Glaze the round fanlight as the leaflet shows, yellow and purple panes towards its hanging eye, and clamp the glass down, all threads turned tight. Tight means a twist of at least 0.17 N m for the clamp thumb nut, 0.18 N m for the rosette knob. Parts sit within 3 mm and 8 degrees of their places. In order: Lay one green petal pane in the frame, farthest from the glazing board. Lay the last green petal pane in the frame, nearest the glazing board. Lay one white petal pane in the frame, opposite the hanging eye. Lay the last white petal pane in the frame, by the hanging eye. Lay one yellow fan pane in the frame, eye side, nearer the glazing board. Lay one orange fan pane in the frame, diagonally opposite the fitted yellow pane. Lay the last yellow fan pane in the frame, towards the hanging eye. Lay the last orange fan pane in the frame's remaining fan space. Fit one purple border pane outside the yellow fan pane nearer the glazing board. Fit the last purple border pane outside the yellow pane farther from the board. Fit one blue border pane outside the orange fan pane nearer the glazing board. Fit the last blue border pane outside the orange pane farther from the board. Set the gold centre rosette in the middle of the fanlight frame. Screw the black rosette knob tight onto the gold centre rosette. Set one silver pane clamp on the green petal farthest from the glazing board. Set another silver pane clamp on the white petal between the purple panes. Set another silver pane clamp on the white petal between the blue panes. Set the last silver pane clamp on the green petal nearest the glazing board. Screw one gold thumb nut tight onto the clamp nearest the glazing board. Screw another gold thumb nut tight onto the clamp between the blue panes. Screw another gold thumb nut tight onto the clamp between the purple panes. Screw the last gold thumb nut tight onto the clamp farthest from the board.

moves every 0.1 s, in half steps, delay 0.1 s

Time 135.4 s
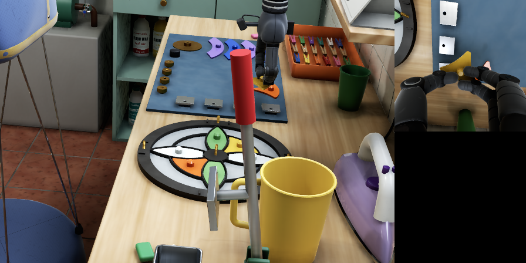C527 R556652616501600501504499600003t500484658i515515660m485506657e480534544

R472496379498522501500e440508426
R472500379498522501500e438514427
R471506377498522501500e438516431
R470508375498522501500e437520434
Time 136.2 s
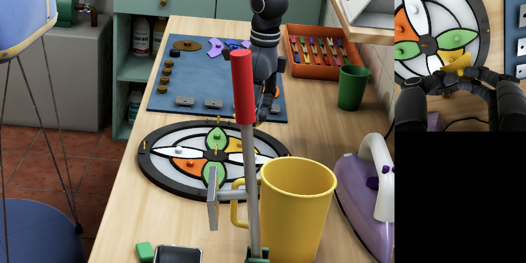C527 R544654562500600500536499593003t500484658i515515660m485506657e452539513

R474512389498520501500t500505497i500492496e449522460
R476520408498516501500e463520471
R485528443498510501500
R492532473
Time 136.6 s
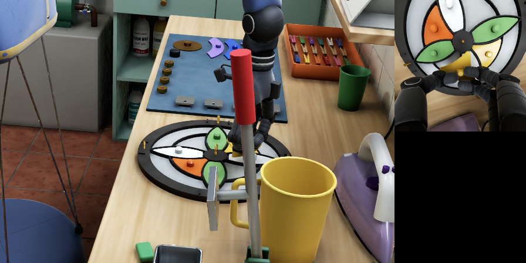C527 R539657538500600501549499587003t500484658i515515660m485506657e440543504

R497528493497502499500
R498518501
R499508503
hold
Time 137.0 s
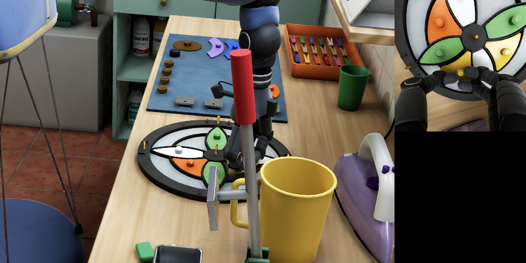C527 R538664534500600500551500586003t500484658i515515660m485506657e439546503

hold
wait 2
R497496503
R498494505
hold
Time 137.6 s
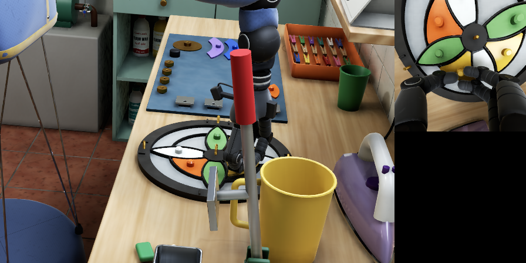C527 R538664534500600500551500586003t500484658i515515660m485506657e439546502

hold
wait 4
R499500503
R499502503
R499506503500498500500
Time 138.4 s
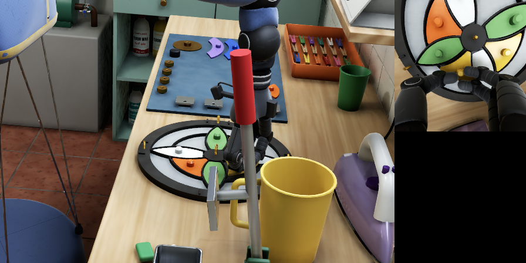C527 R538664535500600500551500586003t500484658i515515660m485506657e440546503

R499506503
R499506503
R499504503
R499504503
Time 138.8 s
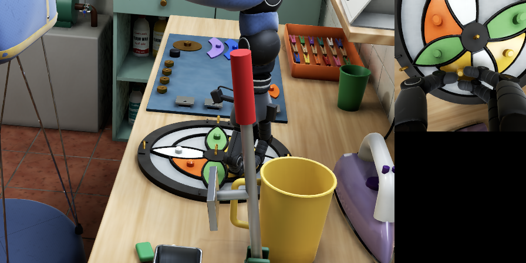C527 R538666535500600500550500586003t500484659i515515660m485506657e440547503

R499502503
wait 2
Rt500503499i500496498
Rt500500499i500499500
Rt500498500i500502500m500502500
Rt500497500i500503500m500503500
Rt500496500i500505500m500505500
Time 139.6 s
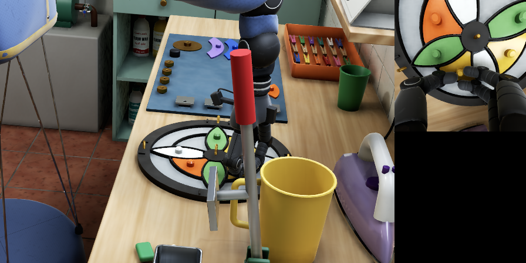C527 R538667535500600500550500586004t500483658i515515660m485506657e440548503

Rt500494500i500506500m500511501
Rt500496500i500504500m500511502
Rt500498500i500504500m500509502
hold
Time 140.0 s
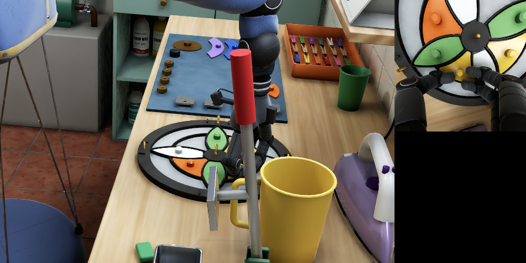C527 R538667535500600500550500586017t500478658i515520660m485515658e440548503

R499498503m500503501
Ri500502501
Ri500502501m500503501
Rm500503502
Rm500503502
Rm500503502
hold
Ri500502501m500504502
R499494503
R499484503i500502502m500504503
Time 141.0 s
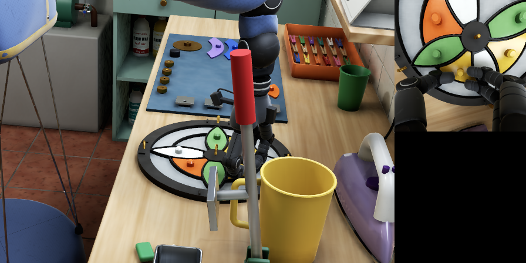C527 R538667534500600500550500586020t500478658i515522660m485519659e440548502

R498468505i500500501
R499452507i500498500m500499500e497480503
R504446523500498500500i500497499e507476510
R511452550500496500500m500497498e522478519
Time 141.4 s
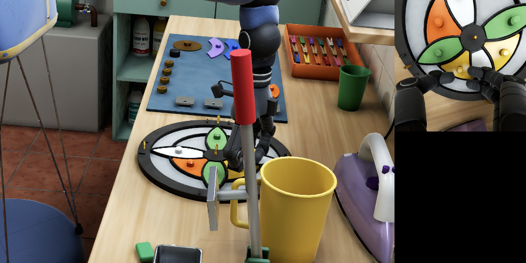C527 R539662535500600500550500586023t500478658i515523661m485523662e439545503

R520464579500494500500e540482530
R525478605501492502500m500499499e555488539
R530484620501492502500e565490547
R530486625500492500500e570490554
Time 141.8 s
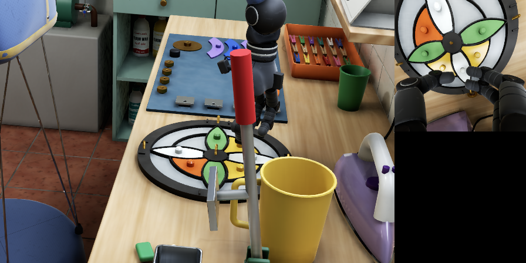C527 R542654550500600500547500589020t500478658i515521660m485521660e446540508

R530484625500490500500e567490555
R530484625500490500500e570468572
R530490625500490500500e568464577
R531494627502490499500e567480575
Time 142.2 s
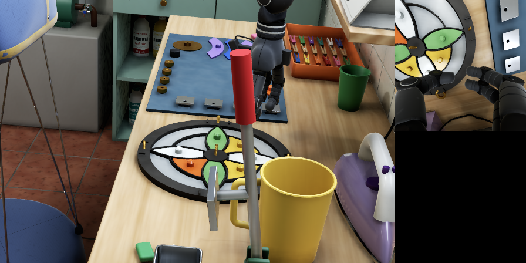C527 R549652576500600500541500591020t500478658i515521660m485521660e461535522

R530502625501490497500e564502568
R530506625500490496500e561508567
R529508623501492493500e559512568
R529508623500492491500e555512567
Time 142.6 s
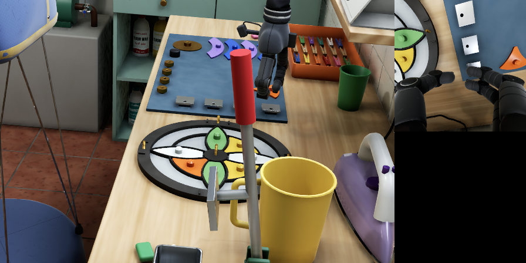C527 R556652602501600499534500594020t500478658i515521660m485521660e475532538

R529508623500490491500e554512572
R528510619500490491500e551514574
R524514601501492493500e544520563
R517522576501494497500e536524552
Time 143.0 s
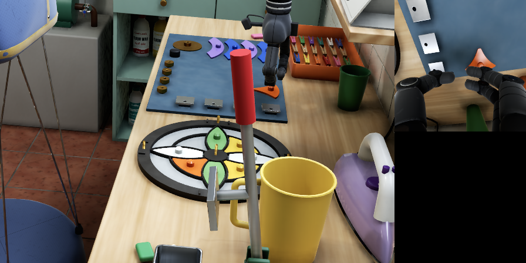C527 R563655628507600499528499596020t500478658i515521660m485521660e486533554

R511524543e526524534
R504522518e514518516
R498512505e505514502
hold
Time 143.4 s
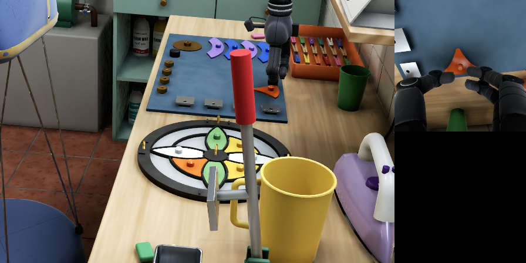C527 R566660639507600499525499597020t500478658i515521660m485521660e492537563

hold
R499498503
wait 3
R496498502
hold
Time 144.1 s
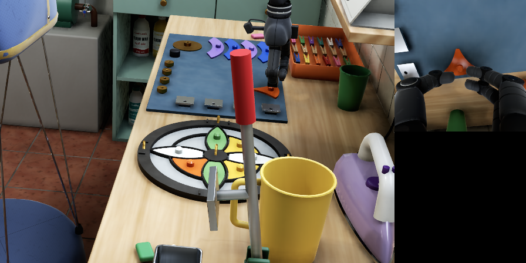C527 R566661639508600500525498597020t500478658i515521660m485521660e492537562

R498498501
hold
hold
hold
hold
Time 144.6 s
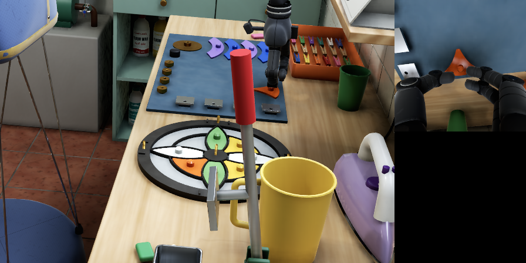C527 R565661638508600500525498597020t500478658i515521660m485521660e492538562

hold
R499502503
R499506503
R499512503
R499516503
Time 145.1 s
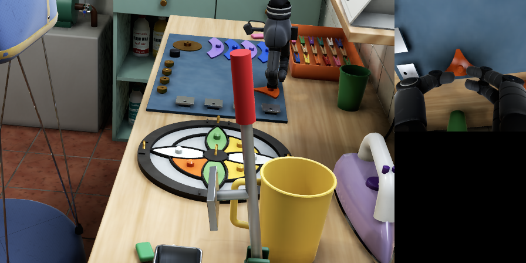C527 R565662638508600500525498597020t500478658i515521660m485521660e492538562

R499516503
R498514501
R498508501
hold
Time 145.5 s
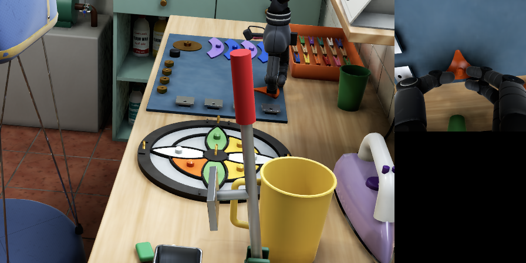C527 R566666639507600500525498597020t500478658i515521660m485521660e493541562

R499498503
Rt500504500i500496500m500496500
Ri500495500m500495500
Rt500504500i500495500m500495500
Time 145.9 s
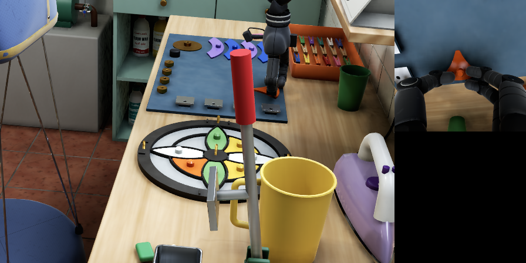C527 R566666639508600500525498597017t500479658i515519660m485519660e493541562

Rt500504500i500495500m500495500
Ri500495500m500495500
Rt500503500i500498500m500495500
Rt500498500i500501500m500495500
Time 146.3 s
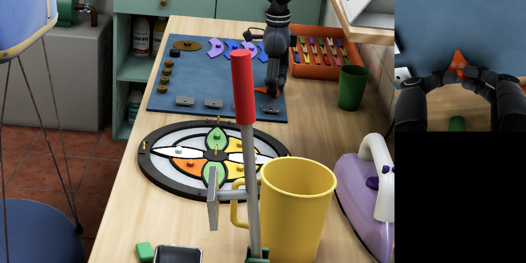C527 R566666639508600500525498597008t500483659i515514661m485513660e493541562

Rm500495500
Rt500501499i500498499m500500499
Rt500504499i500496499m500500499
Rt500506497i500494498m500499498
